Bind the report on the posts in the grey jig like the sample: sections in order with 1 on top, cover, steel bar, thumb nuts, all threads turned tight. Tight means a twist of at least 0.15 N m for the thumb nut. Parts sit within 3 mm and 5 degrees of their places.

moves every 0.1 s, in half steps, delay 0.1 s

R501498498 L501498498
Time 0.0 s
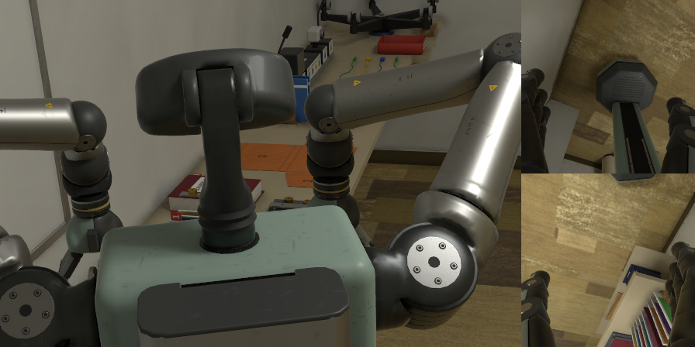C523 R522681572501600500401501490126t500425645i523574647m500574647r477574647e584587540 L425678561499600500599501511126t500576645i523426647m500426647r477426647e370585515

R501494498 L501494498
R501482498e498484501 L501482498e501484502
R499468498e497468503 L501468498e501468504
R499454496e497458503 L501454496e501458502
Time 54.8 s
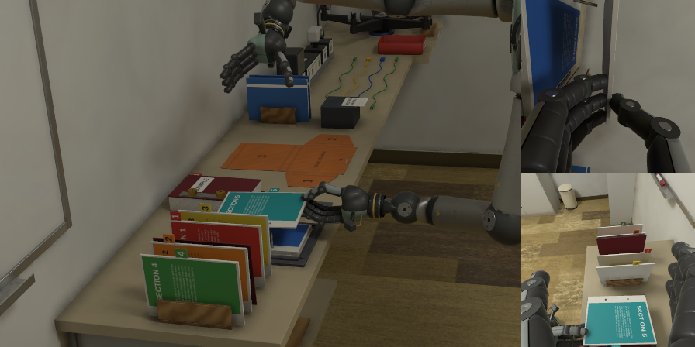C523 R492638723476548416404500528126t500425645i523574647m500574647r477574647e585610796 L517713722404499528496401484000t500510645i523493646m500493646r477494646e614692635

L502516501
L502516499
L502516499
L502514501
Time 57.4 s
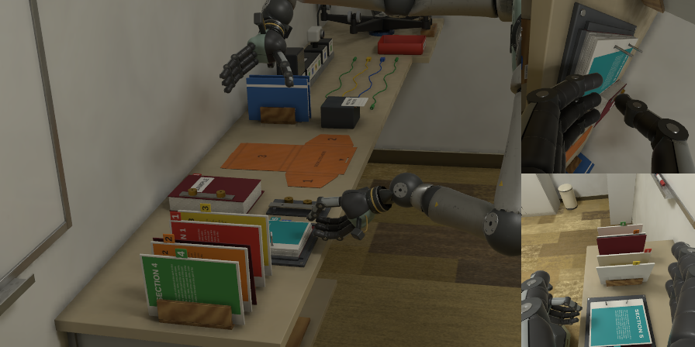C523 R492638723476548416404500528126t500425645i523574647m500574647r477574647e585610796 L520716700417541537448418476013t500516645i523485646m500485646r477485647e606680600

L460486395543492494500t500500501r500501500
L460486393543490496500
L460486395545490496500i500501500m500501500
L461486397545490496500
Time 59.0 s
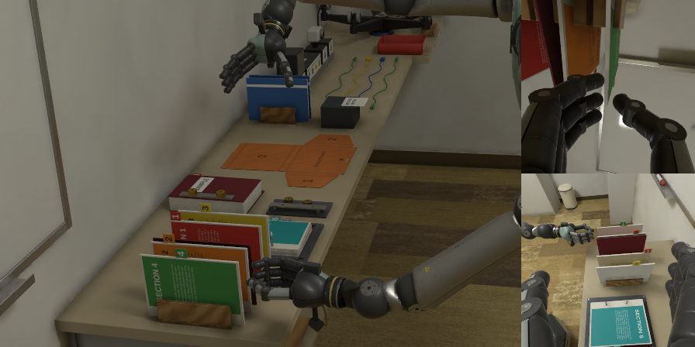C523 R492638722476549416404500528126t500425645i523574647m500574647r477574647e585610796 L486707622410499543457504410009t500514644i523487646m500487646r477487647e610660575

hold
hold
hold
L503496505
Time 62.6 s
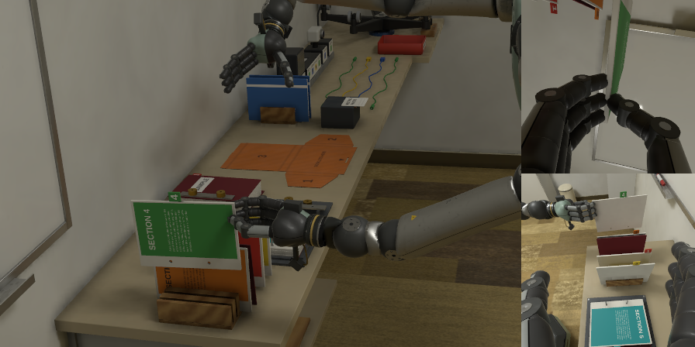C523 R492638722476549416404500528126t500425645i523574647m500574647r477574647e585611796 L480672626409496542458507410000t500508644i523492646m500492646r477492647e607643566

L525418557484498512500
L538450597468494516500
L546478622461494518500e493558525
L549496633459494519500e492594543
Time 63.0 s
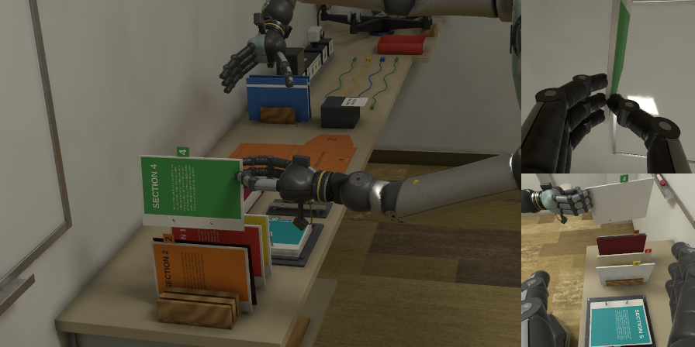C523 R492638722476549416404500528126t500425645i523574647m500574647r477574647e585611796 L485657641409495540460490409000t500508644i523492646m500492646r477492647e605634563

L550508637457494519500r500519490
L550514637457494519500
L550518635457496519500
L550522635455494518500
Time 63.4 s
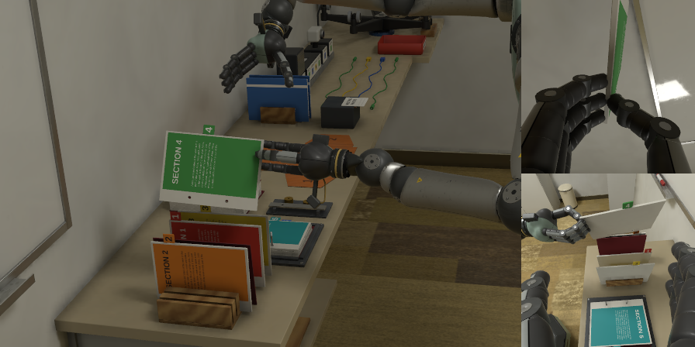C523 R492638722476549416404500528126t500425645i523574647m500574647r477574647e585610796 L495660669407495537468457415000t500508644i523492646m500492646r477492647e604657576

L548528635455494520500
L548538629455494520500
L548562614453494518500
L546586599452494515500
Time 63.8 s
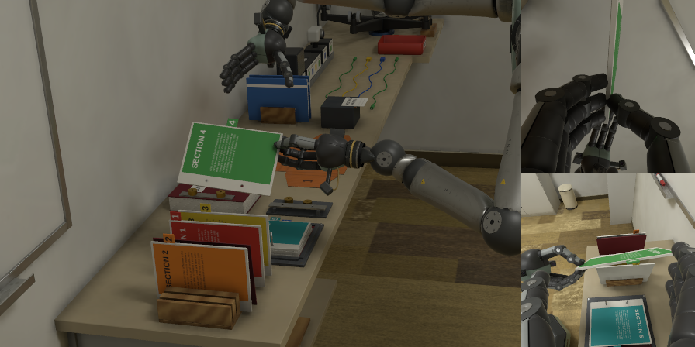C523 R492638723476549416404500528126t500425645i523574647m500574647r477574647e585610796 L505667697406495534480428433000t500508644i523492646m500492646r477492647e604679601

L544604579454494514500
L541614566455496512500
L539622559455496512500r500517492e515522571
L535614552459496511500
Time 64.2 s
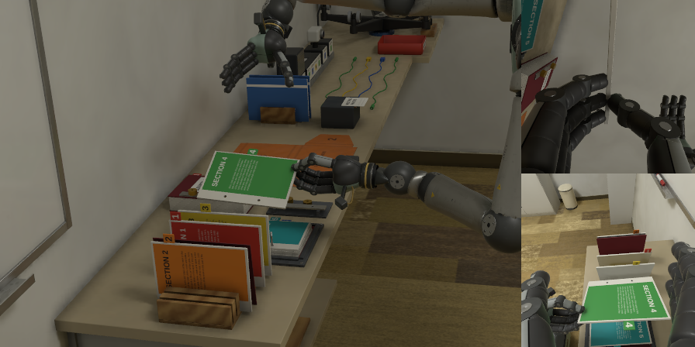C523 R492638723476548416404500528126t500425645i523574647m500574647r477574647e585610796 L513691714405498531490409461000t500508644i523492646m500492646r477493646e609689621

L526594539466496511500
L514568523472496509500
L505536510
L502510501496500501500
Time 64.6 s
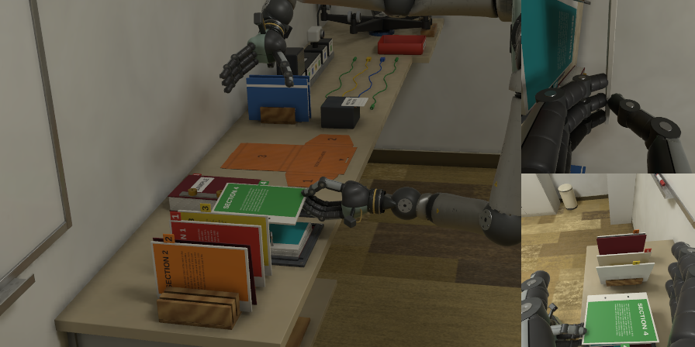C523 R492638723476548416404500528126t500425645i523574647m500574647r477574647e585610796 L517710722404498528497401483000t500509644i523492646m500492646r477493646e612692634

hold
hold
hold
hold
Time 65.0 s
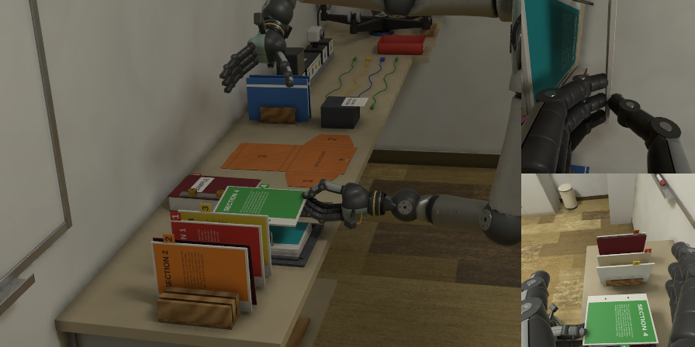C523 R492638723476548416404500528126t500425645i523574647m500574647r477574647e585610796 L517711721404498528497401484000t500509644i523492646m500492646r477493646e612692634

L501498498
L501498496
hold
hold
hold
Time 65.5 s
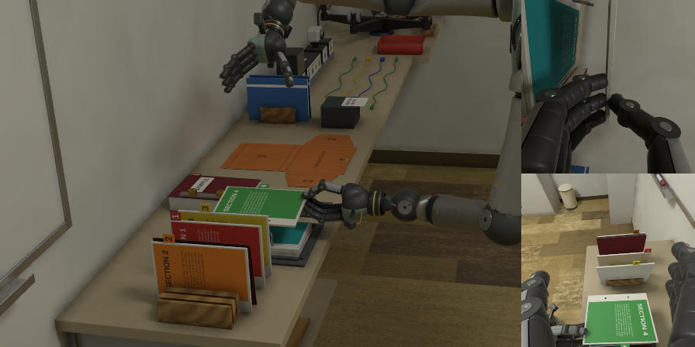C523 R492638723476548416404500528126t500425645i523574647m500574647r477574647e585610796 L517711721404498528497401484000t500509644i523492646m500492646r477493646e612692634

L502504501499500498500
L503512503497500495500
L503514503496500493500
L503514503496500493500
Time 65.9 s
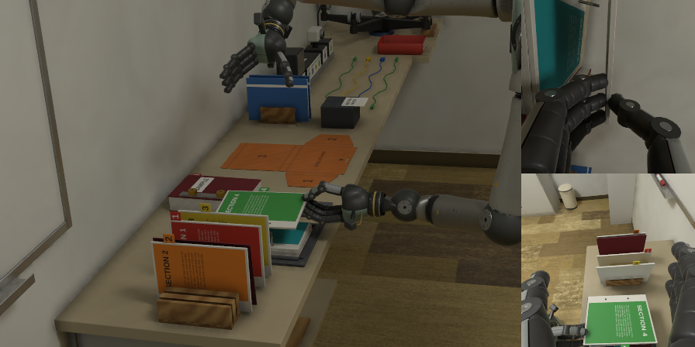C523 R492638723476548416404500528126t500425645i523574647m500574647r477574647e585610796 L517713722404502528494401485000t500509644i523492646m500492646r477493646e612692634

L504514501
L502514501
L502514501500500500500
L502514499
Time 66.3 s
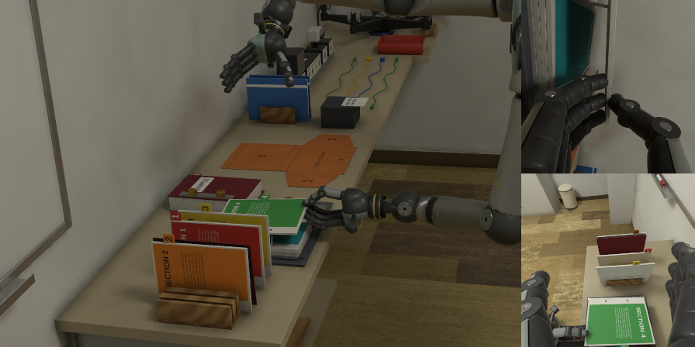C523 R492638723476548416404500528126t500425645i523574647m500574647r477574647e585610796 L518716722404505528491401487000t500509644i523492646m500492646r477493646e612692635

L502508499
hold
hold
hold
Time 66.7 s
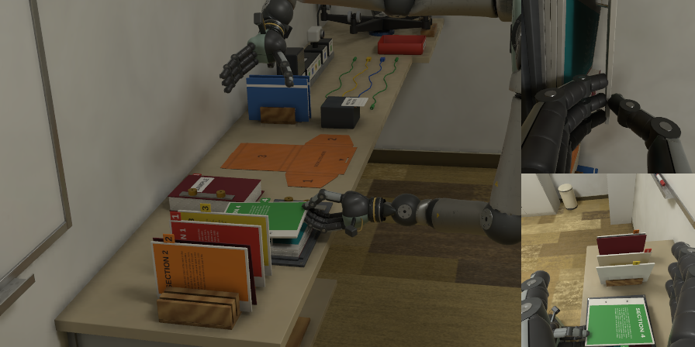C523 R492638723476548416404500528126t500425645i523574647m500574647r477574647e585610796 L518718722404506528490401486000t500509644i523492646m500492646r477493646e613692636

L500504500491502487500t500486493i500509496m500508497r500508497
L498510499483504472500t500499500i500501500m500501500r500501500
L498510501480504467500t500501500i500499500m500499500r500499500
L496510501480504467500
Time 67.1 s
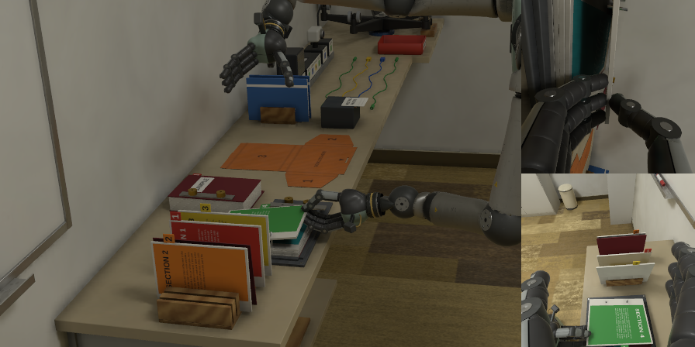C523 R492638723476548416404500528126t500425645i523574647m500574647r477574647e585610796 L517720722407520529477403495001t500510645i523491647m500492646r477492647e612692633

L493510502479504465500t500500499i500498500m500499500r500500499e468492497
L495508503480504467500t500501499r500500499e449486496
L511506499486502477500t500504500i500495500m500495500r500496499e453484490
L527500493494500486500t500506500m500494499r500495499e469488485
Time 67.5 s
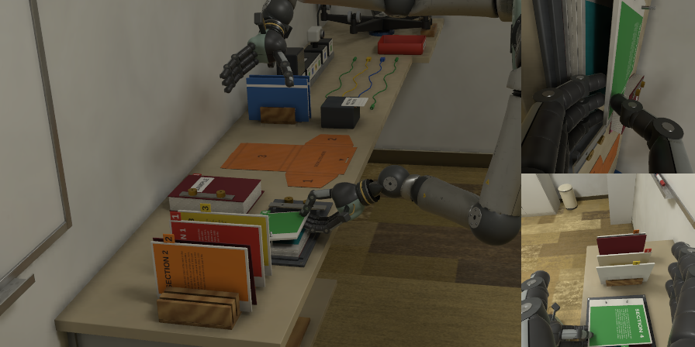C523 R492638723475548416404500528126t500425645i523574647m500574647r477574647e585610796 L517723723415546527455411509004t500511644i523489647m500490647r477490647e605690631

L539486486504500493500t500506501i500496500r500494500e495494476
L540472478515498498500t500503500m500498500r500497500
L532470468526494497500t500501501
L515470456534492497500r500501501
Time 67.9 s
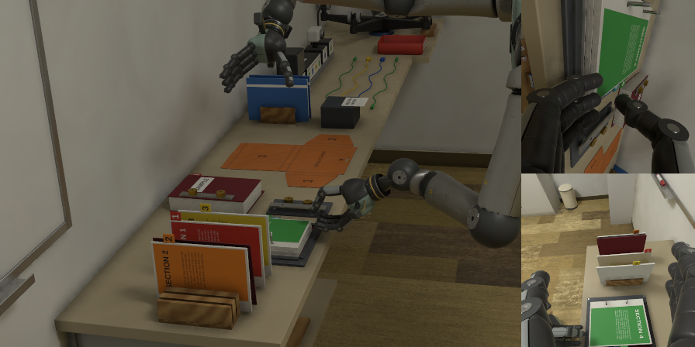C523 R492638723476548416404500528126t500425645i523574647m500574647r477574647e585610796 L525720720418548529450413504014t500516644i523485647m500485646r477484646e603688626

L491476445545490496500t500499500i500501500r500500501
L476482439551490496500t500495498i500504499m500502499r500502499
L471484435554490495500t500499500i500501500m500500501r500501500
L470484437554490495500m500501500r500501500
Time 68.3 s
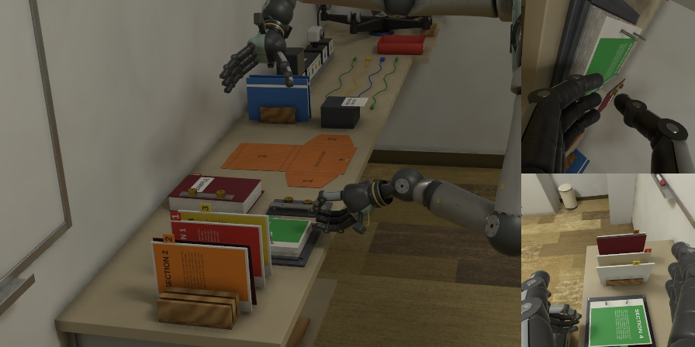C523 R492638723476548416404500528126t500425645i523574647m500574647r477574647e585610796 L522715708416539538449419471011t500515644i523487646m500485646r477485646e608685610

L470484439556490495500t500499500i500501500r500501500
L470486439556490495500t500500501i500500501r500501500
L468486439556490495500i500500501m500501500
L469486441554490495500i500499500m500501500r500501500
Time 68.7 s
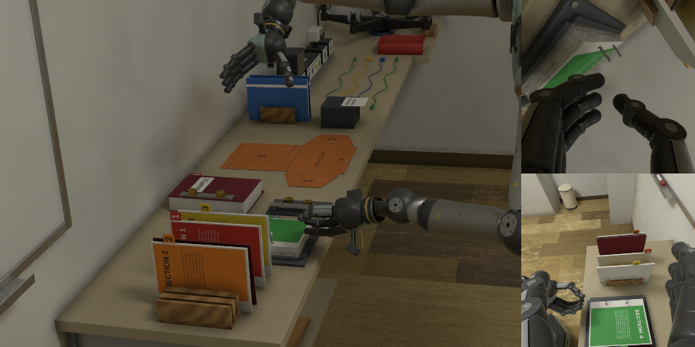C523 R492638723476548416404500528126t500425645i523574647m500574647r477574647e585610796 L515711695415526545449440438011t500515645i523487647m500486646r477486646e611679596

L471488442554488495500i500500499
L471488442556488495500i500501499m500501500r500501500
L471488444556490495500m500501500
L471488448552490494500
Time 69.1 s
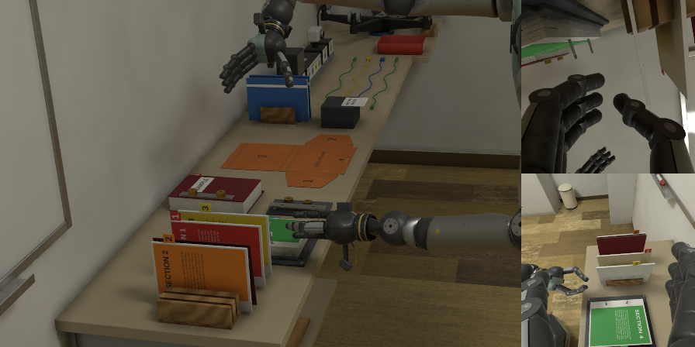C523 R492638722476549416404500528126t500425645i523574647m500574647r477574647e585610796 L508708682412510546453473416010t500515645i523487646m500487646r477487646e614676591

L470494460541490495500
L470498473530494496500
L480498484517496499500
hold
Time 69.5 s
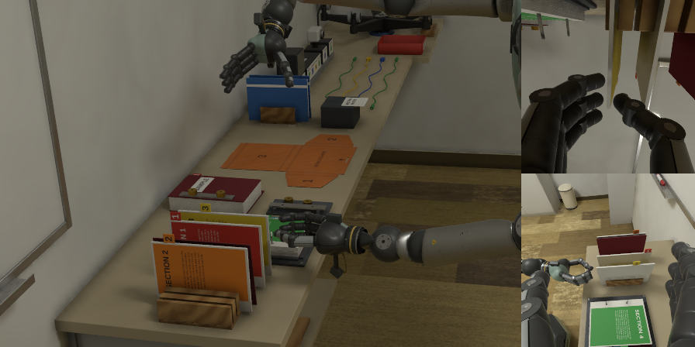C523 R492638722476549416404500528126t500425645i523574647m500574647r477574647e585610796 L501707673410500543457499410010t500515645i523488646m500487646r477487646e616677592

hold
hold
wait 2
L501498502
L503498505
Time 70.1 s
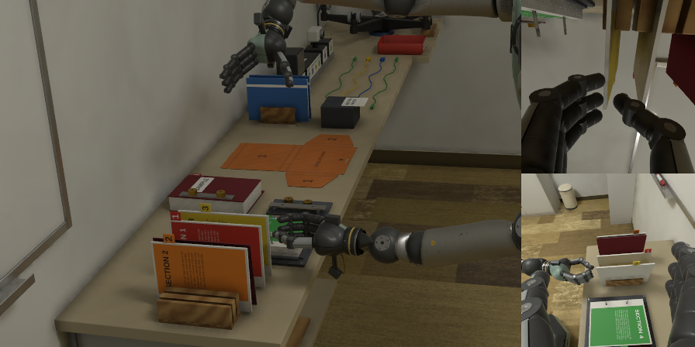C523 R492638722476549416404500528126t500425645i523574647m500574647r477574647e585610796 L501707673409500542458500409010t500515645i523488646m500487646r477487646e616678593

hold
hold
hold
L485496510502500501500
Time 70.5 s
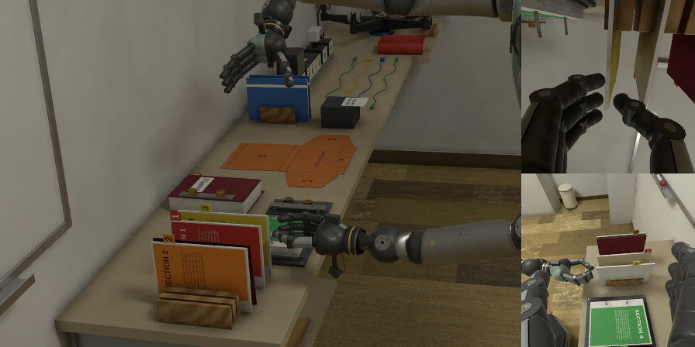C523 R492638722476549416404500528126t500425645i523574647m500574647r477574647e585610796 L501707674409500542458500409010t500515645i523488646m500487646r477487646e616678593

L469496520504500499500
L465496521
L473498513
L486498506
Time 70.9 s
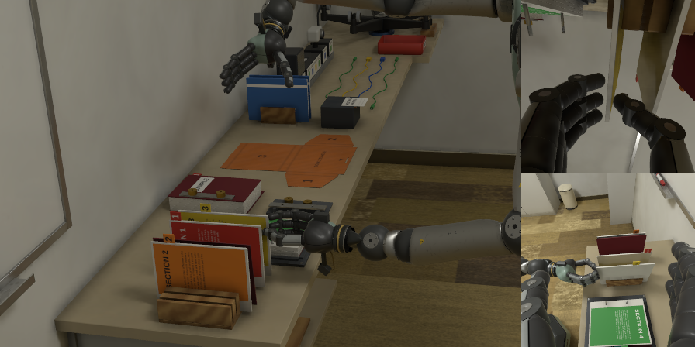C523 R492638723476549416404500528126t500425645i523574647m500574647r477574647e585610796 L494707677409500542458502409010t500515645i523488646m500487646r477487646e612680597

hold
hold
Lt500497499i500501500m500501500r500501500
Lt500494499i500504500m500505500r500505500
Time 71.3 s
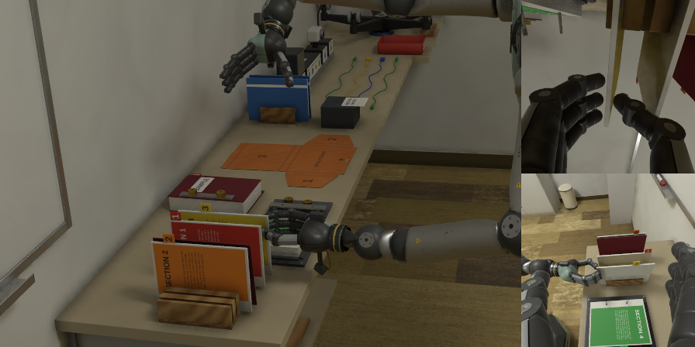C523 R492638722476549416404500528126t500425645i523574647m500574647r477574647e585610796 L493707677409500542458502409010t500515645i523488646m500487646r477487646e611680598

hold
Lt500495500i500504500m500505500r500505500
Lt500501500i500504500m500505500r500505500
Lt500495498i500502499m500503499r500503499
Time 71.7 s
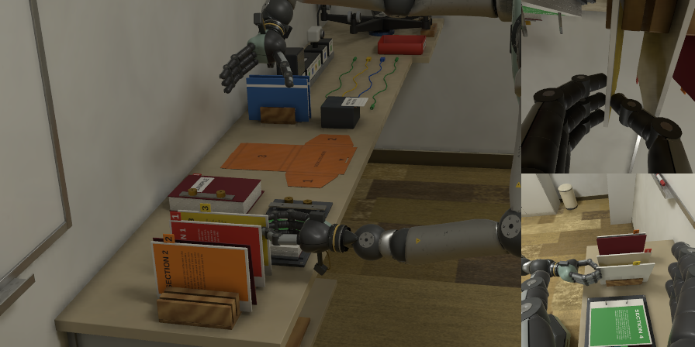C523 R492638722476549416404500528126t500425645i523574647m500574647r477574647e585610796 L493707677409500542458502409002t500511645i523491647m500491647r477491647e611680598

Lt500483491i500508496m500508496r500508496
Lt500472483i500513493m500513493r500512493
Lt500470481i500515493m500515492r500515492
hold
Lm500515492
hold
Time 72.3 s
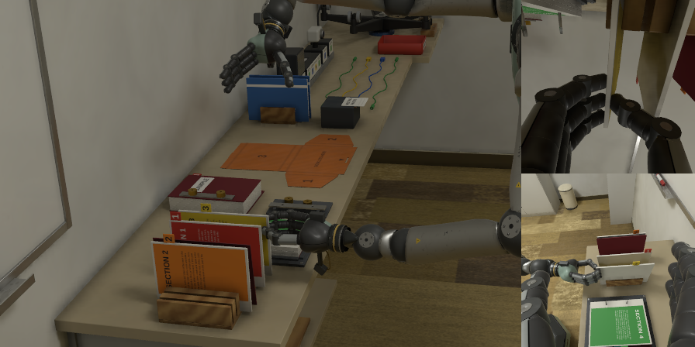C523 R492638722476549416404500528126t500425645i523574647m500574647r477574647e585610796 L493707677409500542458502409000t500509644i523492646m500493646r477493646e611680598

hold
L502468501
L504436501501500502500
L509422505500500506500
L518428516493500508500
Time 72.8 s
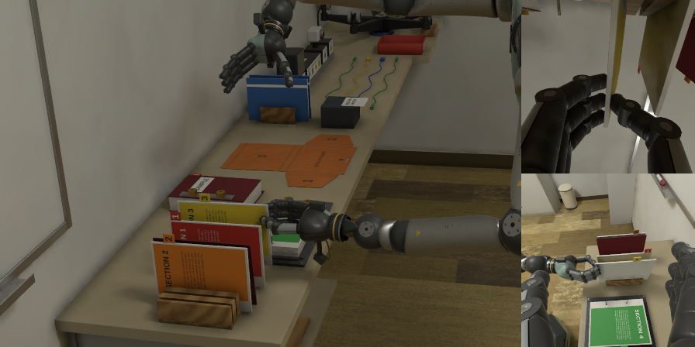C523 R492638722476549416404500528126t500425645i523574647m500574647r477574647e585610796 L493699677409499542458502409000t500509644i523492646m500493646r477493646e611678596

L528444539475498516500
L535466564455496520500
L538486576448494520500e488524542
L540498576446494520500
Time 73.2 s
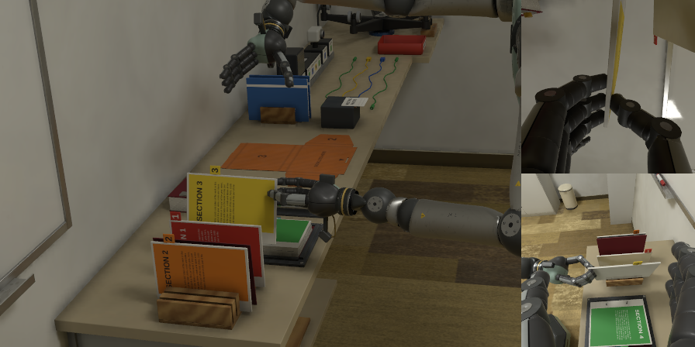C523 R492638722476549416404500528126t500425645i523574647m500574647r477574647e585610796 L500689687409499541461476411000t500509644i523492646m500493646r477493646e610678596

L541510574446494522500
L540518570446494522500
L538524569446494522500
L537528565446496522500
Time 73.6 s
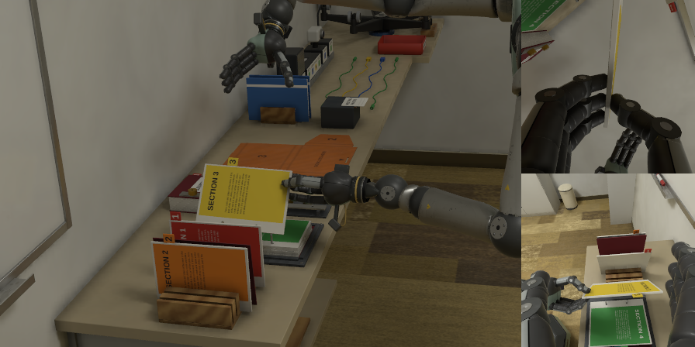C523 R492638723476549416404500528126t500425645i523574647m500574647r477574647e585610796 L508692703407501536472438427000t500509644i523492646m500493646r477493646e609685608

L535532560444496521500
L532536555444494521500
L529542550446494520500
L525544543449494518500
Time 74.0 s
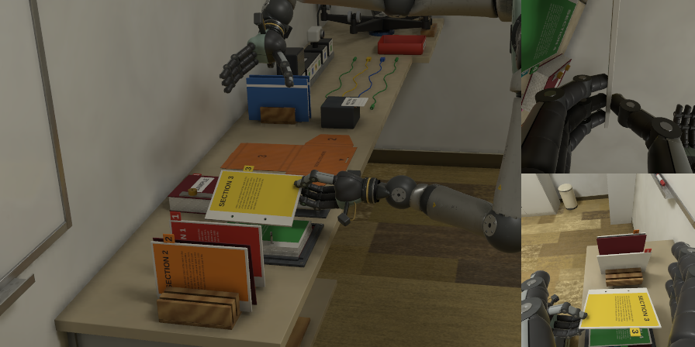C523 R492638723476549416404500528126t500425645i523574647m500574647r477574647e585610796 L514700715405501531485410458000t500509644i523492646m500493646r477493646e610690622

L518546530458496517500
L513542518471498512500
L506524508486498506500
hold
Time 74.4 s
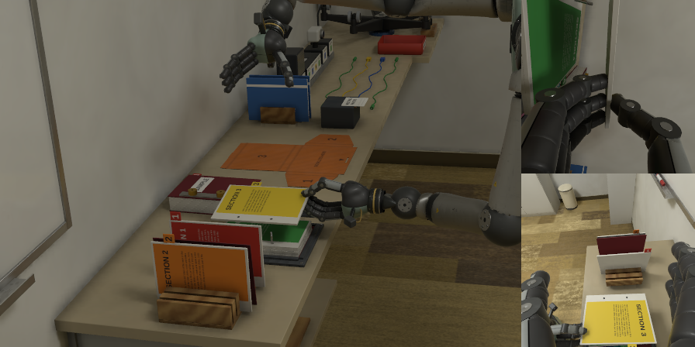C523 R492638723476548416404500528126t500425645i523574647m500574647r477574647e585610796 L518710721404499529496401484000t500509644i523492646m500493646r477493646e611692633

hold
L502498499
hold
hold
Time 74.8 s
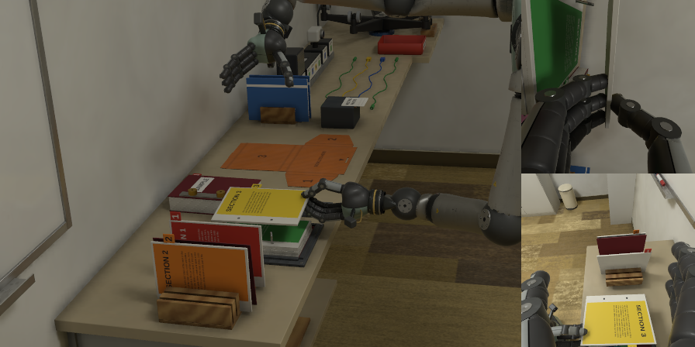C523 R492638723476548416404500528126t500425645i523574647m500574647r477574647e585610796 L517710722404500528496401484000t500509644i523492646m500493646r477493646e611692634

L501498498
L501500496
hold
hold
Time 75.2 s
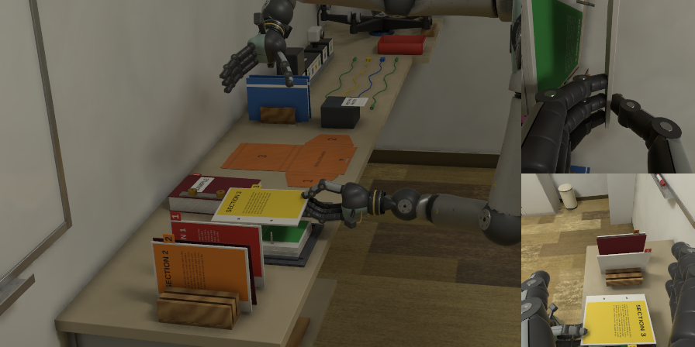C523 R492638723476548416404500528126t500425645i523574647m500574647r477574647e585610796 L517711721404500528496401484000t500509644i523492646m500493646r477493646e611692634

hold
L499504502501500498500
L497510503499500496500
L497514503499500496500
L497514503499498496500
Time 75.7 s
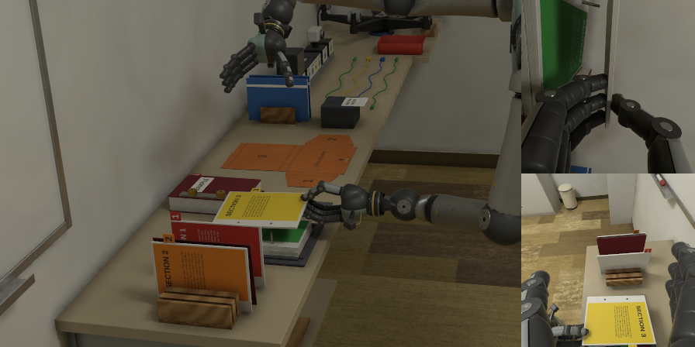C523 R492638723476548416404500528126t500425645i523574647m500574647r477574647e585610796 L517713722404502528493401485000t500509644i523492646m500493646r477493646e611692634

L499514502
L502516501
L502516499
L502514499
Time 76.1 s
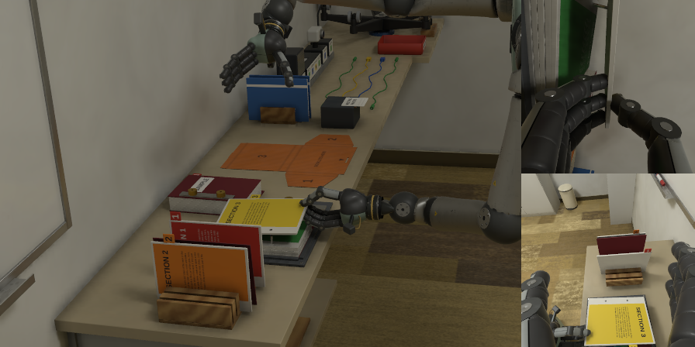C523 R492638723476548416404500528126t500425645i523574647m500574647r477574647e585610796 L516717722404504527492401485000t500509644i523492646m500493646r477493645e612692636

L502508499
hold
hold
hold
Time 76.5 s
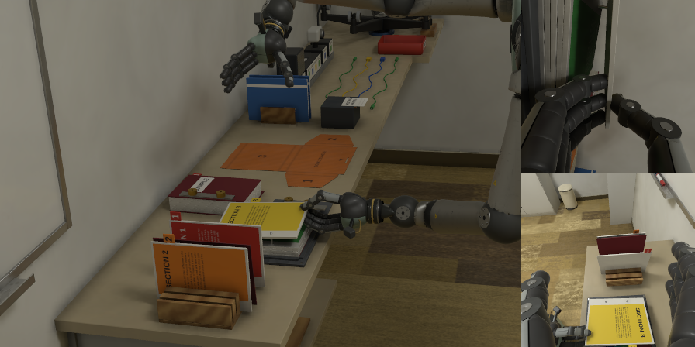C523 R492638723476548416404500528126t500425645i523574647m500574647r477574647e585610796 L516718722404504527492402485000t500509644i523492646m500493646r477493645e612692637

L498502499491502487500t500485493i500508497m500508497r500507497
L498506501483504472500t500499500i500501500m500501500r500501500
L498504501478506467500t500501500i500499500m500499500r500499500
L496506501479506465500
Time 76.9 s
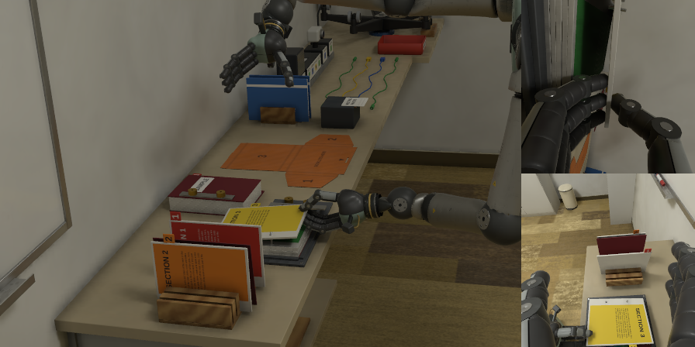C523 R492638723476548416404500528126t500425645i523574647m500574647r477574647e585610796 L516720723406519528478403493001t500511645i523492646m500492646r477492646e611692634

L494506500479504465500t500500499i500499499m500499499r500500499e465488490
L496506501480504467500t500501499i500499499r500500499e448484491
L509504498484504477500t500504500i500496500m500496500r500497500e451484488
L524502495492502485500t500504500r500497500e467486484
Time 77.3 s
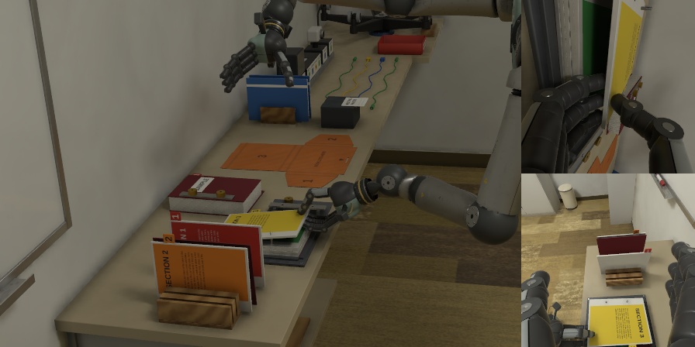C523 R492638723475548416404500528126t500425645i523574647m500574647r477574647e585610796 L516722723415545527456411509004t500512644i523490645m500490646r477490646e604689631

L539490488502500492500m500497500e492492479
L544476479511498497500t500501500m500499500r500498499
L539472466520496497500
L525470451528494498500m500499500r500499500
